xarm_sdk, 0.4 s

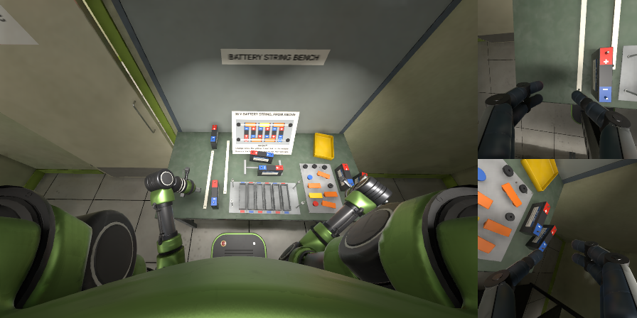R 363 -556 1136, 53 -63 -56, 36 -43 83, 44, tips 0 -31 145, 12 30 147, -12 30 147. L 361 249 1080, 25 18 -95, -10 -97 -20, 43, tips 0 31 145, 12 -30 147, -12 -30 147. Base. Head 0 60. Camera 98 0 1834, 50 0 -87, 0 -100 0
right.set_servo_cartesian([362.8, -556.0, 1136.2, 124.1, 0.0, 40.0])
right.set_gripper_position(295)
right.move_thumb(0.0, -31.1, 145.4)
right.move_index(11.5, 29.8, 146.7)
right.move_middle(-11.5, 29.8, 146.7)
left.set_servo_cartesian([361.2, 248.8, 1079.9, -167.9, -13.0, -8.4])
left.set_gripper_position(291)
left.move_thumb(0.0, 30.7, 145.2)
left.move_index(11.5, -29.6, 146.6)
left.move_middle(-11.5, -29.6, 146.6)
base.move(0.0, 0.0, 0.0)
head.move(-0.1, 60.0)

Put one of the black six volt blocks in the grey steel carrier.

right.set_servo_cartesian([363.1, -556.1, 1136.1, 124.1, 0.0, 40.0])
right.set_gripper_position(296)
right.move_thumb(0.0, -30.7, 146.0)
right.move_index(11.5, 29.5, 146.7)
right.move_middle(-11.5, 29.5, 146.7)
left.set_servo_cartesian([378.7, 148.4, 1026.4, -188.6, 0.0, 0.6])
left.move_thumb(0.0, 30.8, 145.2)
left.move_index(11.5, -29.9, 146.6)
left.move_middle(-11.5, -29.9, 146.6)
base.move(-0.1, 0.0, 0.0)
